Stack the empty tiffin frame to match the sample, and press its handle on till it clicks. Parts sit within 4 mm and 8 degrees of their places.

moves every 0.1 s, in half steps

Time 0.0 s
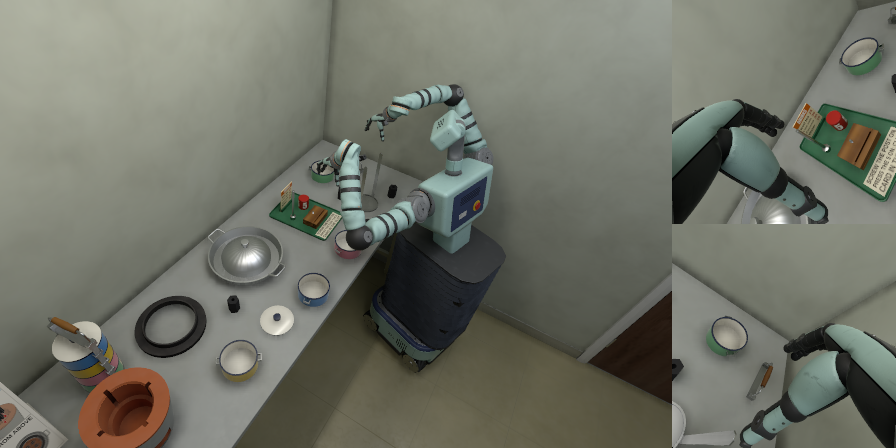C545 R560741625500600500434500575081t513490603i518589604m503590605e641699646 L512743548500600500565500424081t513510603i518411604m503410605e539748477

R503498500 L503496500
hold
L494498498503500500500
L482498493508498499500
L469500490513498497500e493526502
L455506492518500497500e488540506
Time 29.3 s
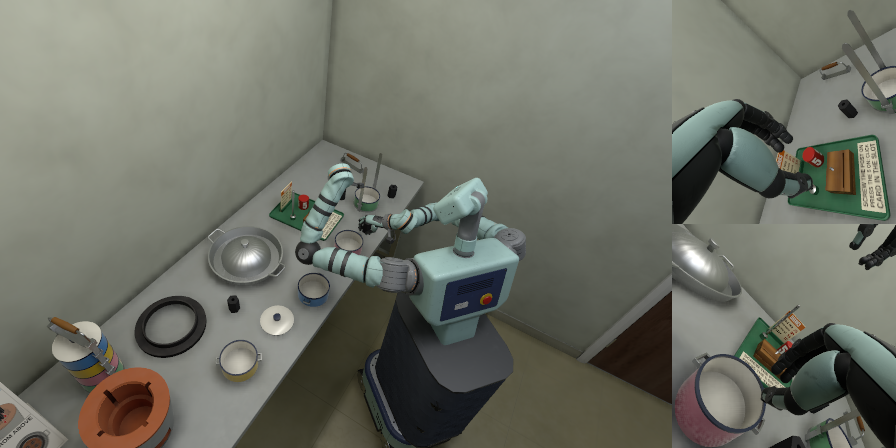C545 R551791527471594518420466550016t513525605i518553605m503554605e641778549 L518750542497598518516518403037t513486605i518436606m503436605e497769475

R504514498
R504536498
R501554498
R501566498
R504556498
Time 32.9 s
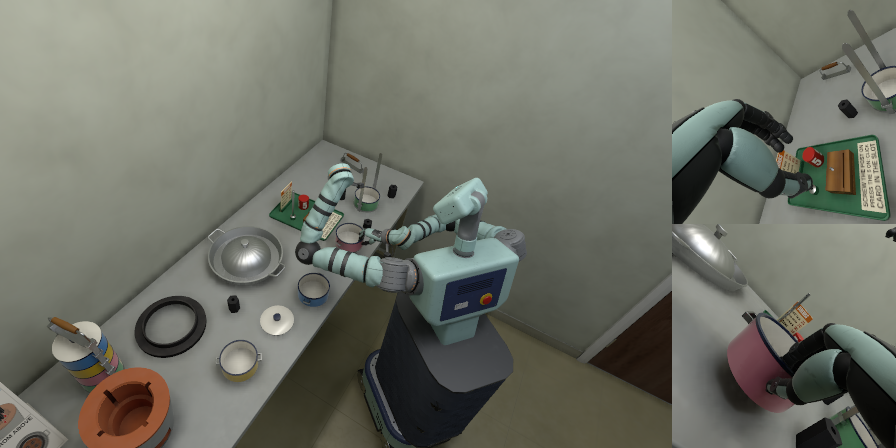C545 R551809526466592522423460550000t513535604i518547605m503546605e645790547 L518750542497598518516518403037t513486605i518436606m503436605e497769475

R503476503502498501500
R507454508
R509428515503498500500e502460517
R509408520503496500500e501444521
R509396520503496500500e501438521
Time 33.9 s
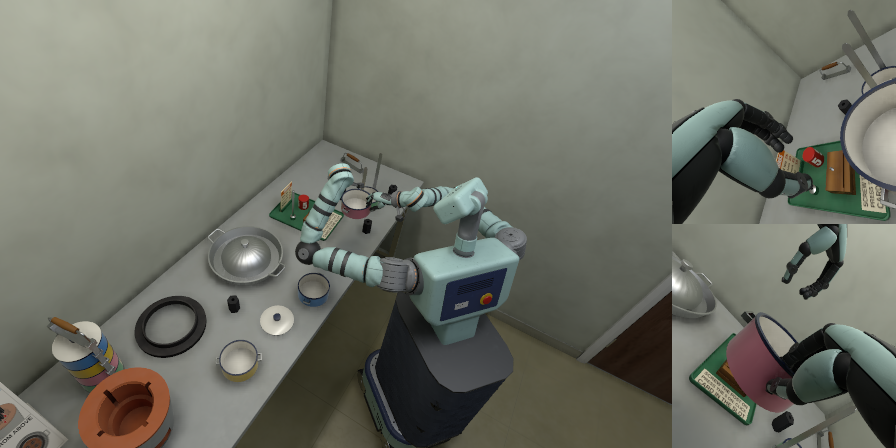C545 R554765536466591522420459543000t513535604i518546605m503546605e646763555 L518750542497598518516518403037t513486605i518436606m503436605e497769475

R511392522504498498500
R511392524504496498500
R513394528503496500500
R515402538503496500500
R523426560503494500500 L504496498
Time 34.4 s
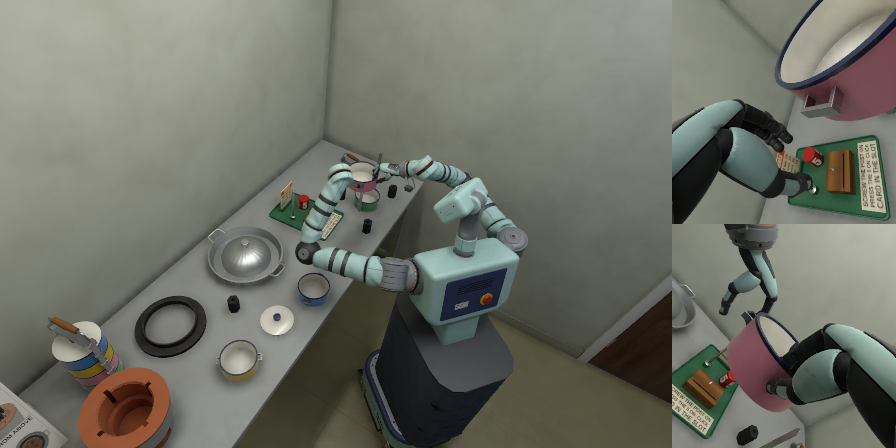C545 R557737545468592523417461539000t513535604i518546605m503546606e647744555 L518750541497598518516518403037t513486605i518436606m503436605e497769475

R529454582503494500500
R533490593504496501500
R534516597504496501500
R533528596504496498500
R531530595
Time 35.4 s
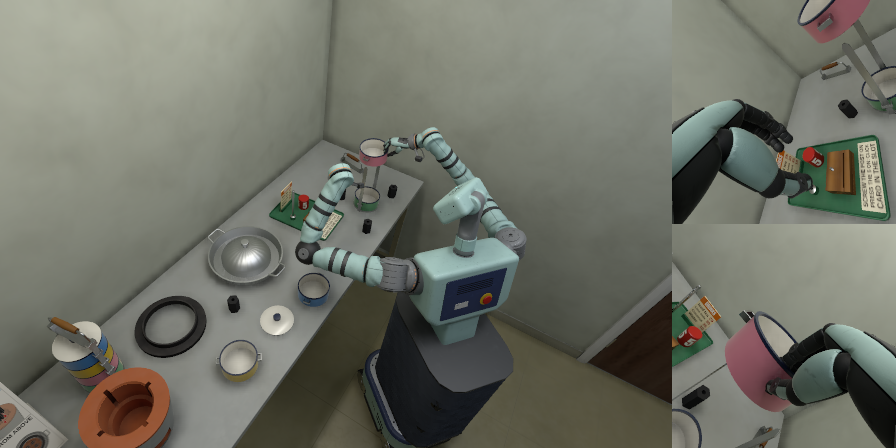C545 R573745597468591525413461530000t513534604i518546605m503546606e662758561 L518750542497598518516518403037t513486605i518436606m503436605e497769475

R515510538
R509502518
hold
R503496497
hold
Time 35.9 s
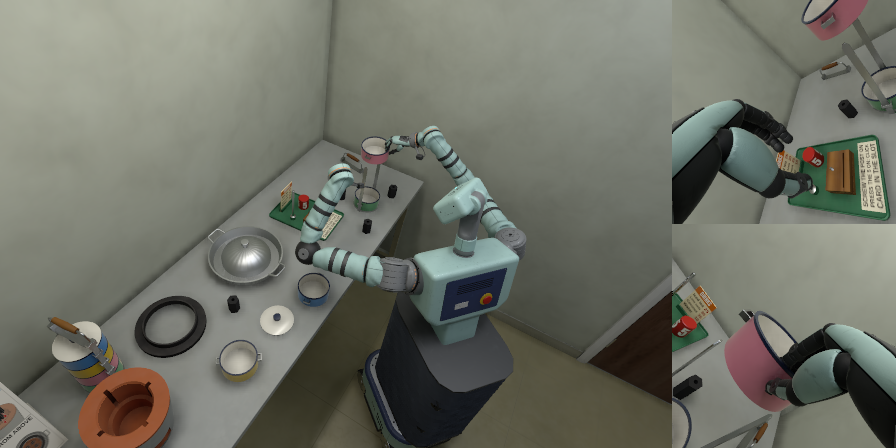C545 R575747603468591526413461529000t513534604i518546605m503546606e663759561 L518750541497598518516518403037t513486605i518436606m503436605e497769475

hold
hold
R503506497502506501500
R501518496503510503500
R502528494503508503500
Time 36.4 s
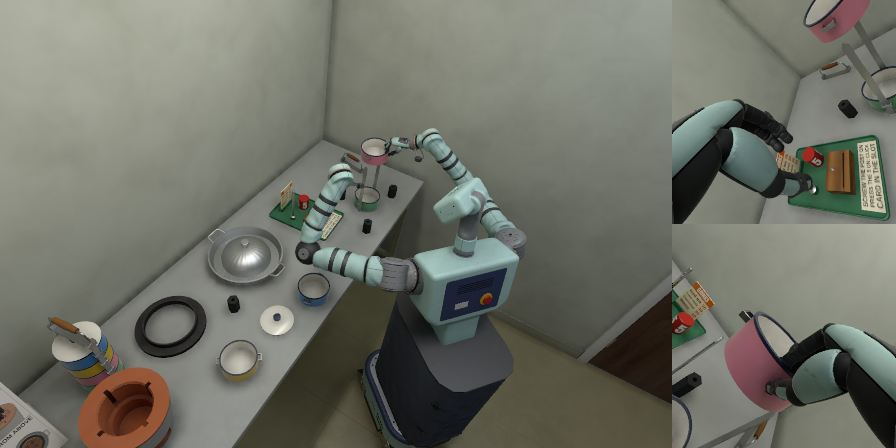C545 R575749602469591528414460533000t513534604i518545605m503546606e664761561 L518750541497598518516518403037t513486605i518436606m503436605e497769475

R504536495
R504540498
R504540501
R506532502499500502500
R507524503496500505500
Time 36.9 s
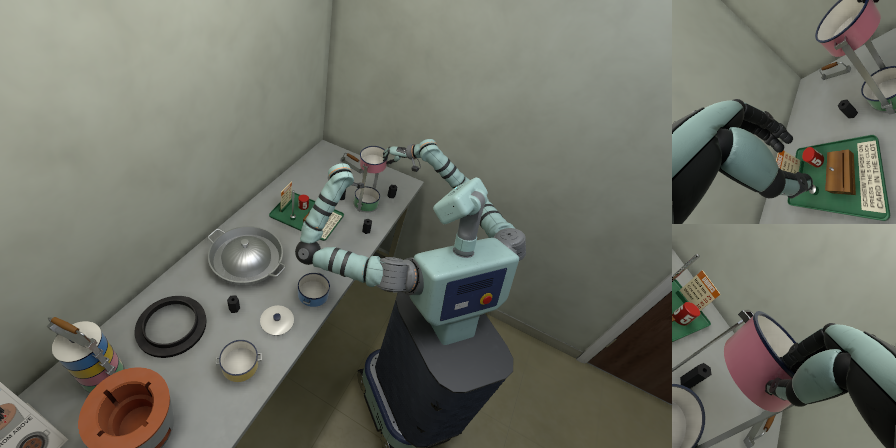C545 R575761603469591529415460534000t513534604i518545605m503546606e666770561 L518750542497598518516518403037t513486605i518436606m503436605e497769475

R509522505491500508500
R507520503487500510500
R504522498488500508500
R501524496491500508500
R501514496
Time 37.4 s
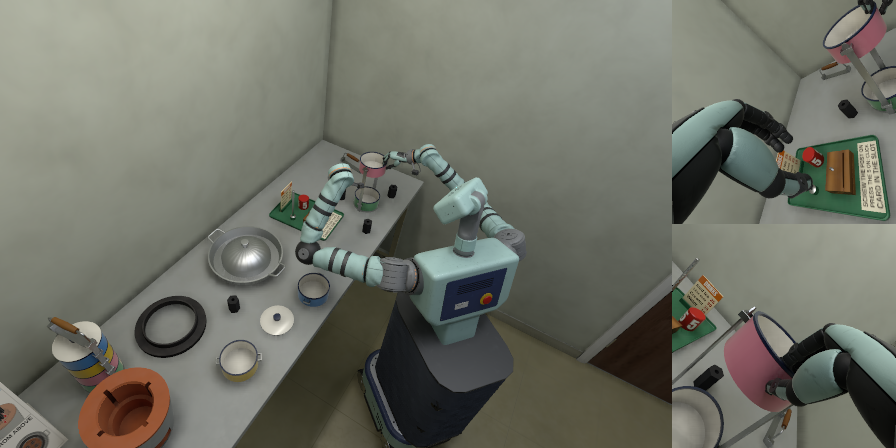C545 R576768603462590520418457538000t513534604i518545605m503546606e669776560 L518750542497598518516518403037t513486605i518436606m503436605e497769475

R503502497499500502500
hold
R503496497
hold
hold
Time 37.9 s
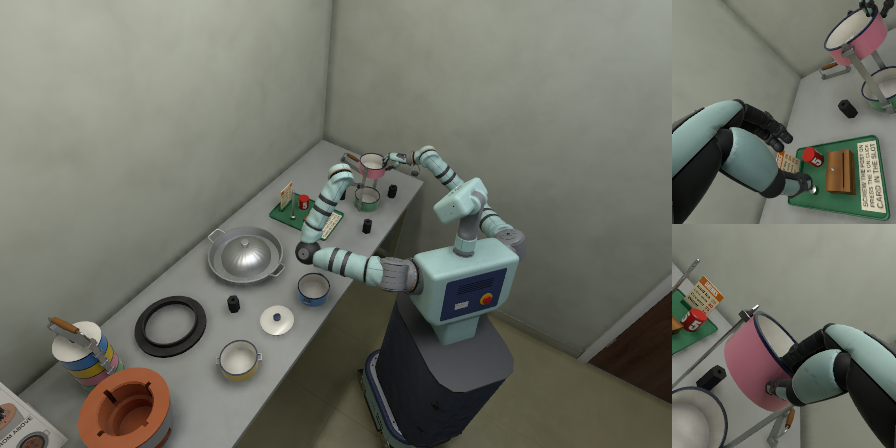C545 R576769603462590519418457538000t513534604i518545605m503546606e669777560 L518750541497598518516518403037t513486605i518436606m503436605e497769475

R503512497
R503530497
R504550498
R504568498
R504578498
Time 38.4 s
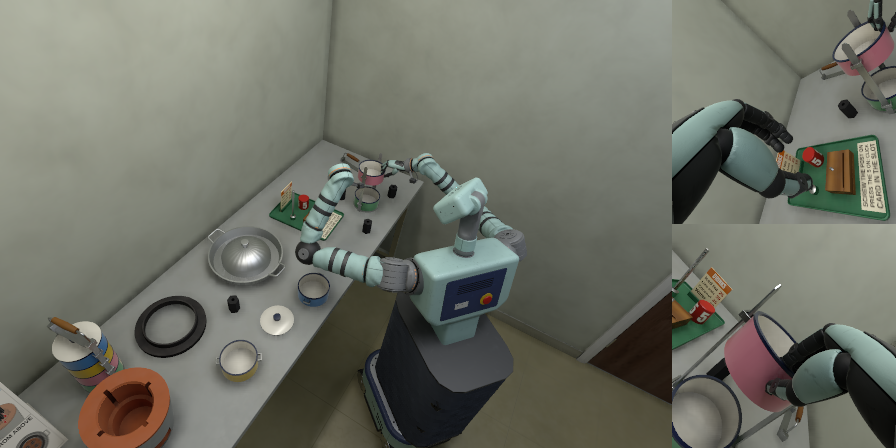C545 R576781603462590519418457538000t513534604i518545605m503546606e670784558 L518750542497598518516518403037t513486605i518436606m503436605e497769475

R504580498
R504576498
R503568497
R503550497
R504532498
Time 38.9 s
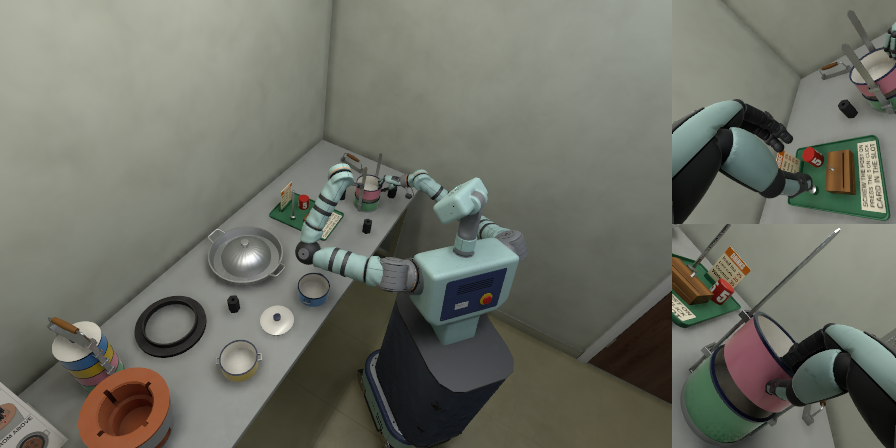C545 R576801603462590519418457538000t513534604i518545605m503546606e673795553 L518750542497598518516518403037t513486605i518436606m503436605e497769475

R504522498
R503516497t502510497i499493497m500496498
R503508497t501503499i499498499m500498499
Rt500499500i500501500m500501500
Ri500501500m500501500
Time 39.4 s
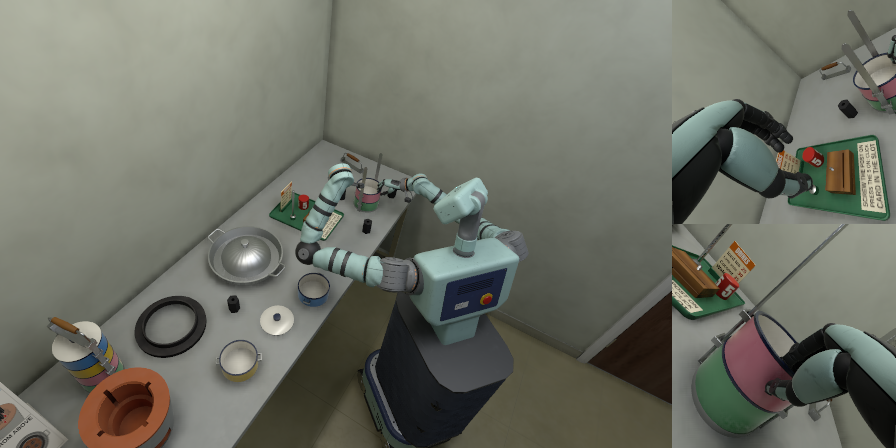C545 R576805603462590519418457538001t513533604i518547605m503547606e673797552 L518749541497598518516518403037t513486605i518436606m503436605e497769475

Rt500498500i500501500m500502500
Rt500498500i500502500m500502500
Rt500494500i500506500m500506500
R501496498t500493500i500506500m500506499
hold
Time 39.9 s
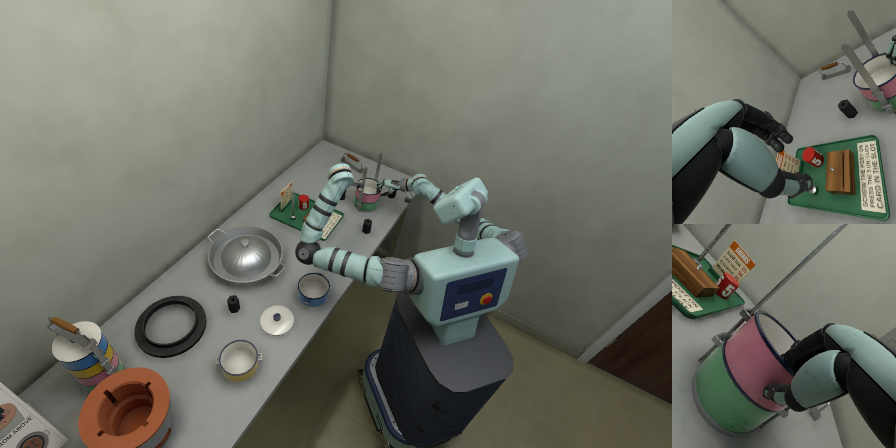C545 R576806603461590519418457538012t513528605i518552605m503552606e673798552 L518750542497598518516518403037t513486605i518436606m503436605e497769475

hold
R501476498
R503456497500496500500
R506448492501486498500
R509452486500476497500
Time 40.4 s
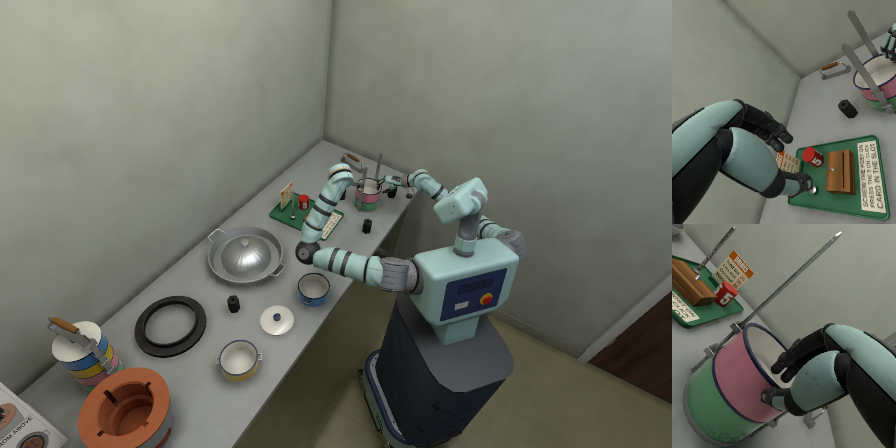C545 R576799602461590518416457534017t513525604i518554605m503555605e673793554 L518750541497598518516518403037t513486605i518436606m503436605e497769475

R511468483498468496500
R512482482499464494500m500499500
R511490480498464493500
R511494480498464493500
R511494480499466494500
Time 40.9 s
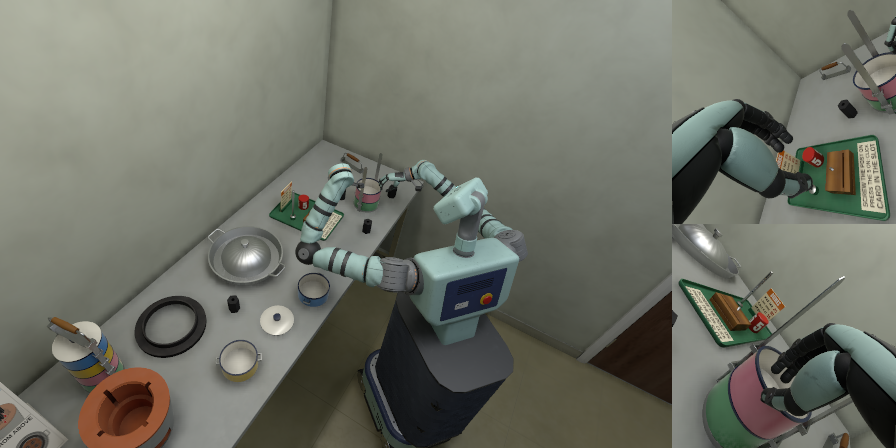C545 R579794597463593504407463505017t513525604i518554605m503554605e672787557 L518750542497598518516518403037t513486605i518436606m503436605e497769475

R509496482497468495500
R509494486498474496500
R506496489500484497500
R503496493498492499500
hold
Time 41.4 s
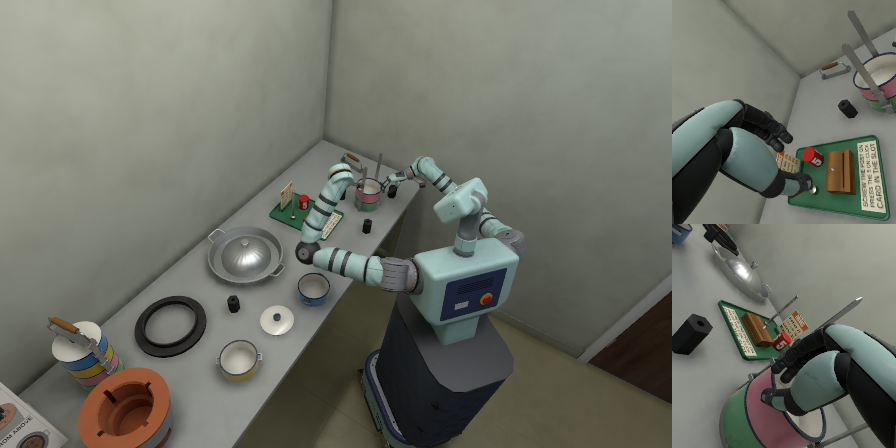C545 R580794594466594495407466486017t513524604i518554605m503554605e669784557 L518750542497598518516518403037t513486605i518436606m503436605e497769475

hold
hold
B500501502
B499504508
B497507517
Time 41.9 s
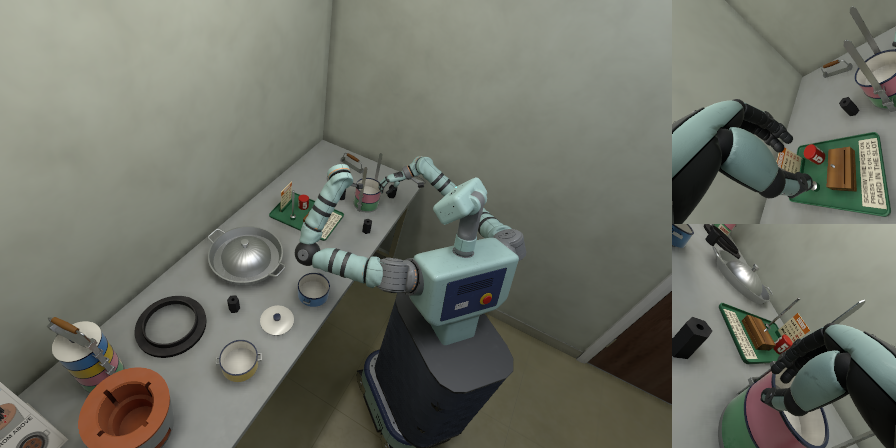C545 R577794593466594494407465485017t513524604i518554605m503554605e667784558 L516749539497598518517518403037t513486605i518436606m503436605e496769473

B495511527
B494515536
B493518543
B492521551
B491524558
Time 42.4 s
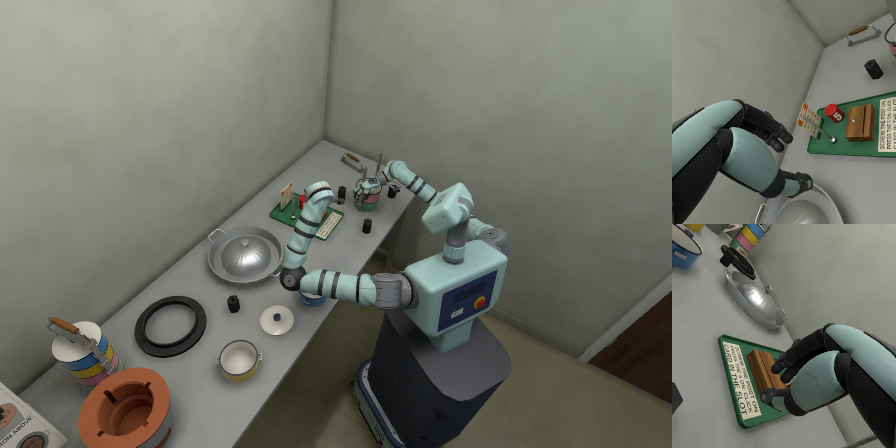C545 R545794574467594489411465470017t513524604i518554605m503554605e643784555 L493749512494598517533518407037t513486605i518436606m503436605e486769446

B489526564
B488528569
B487530573
B487531576
B487531578
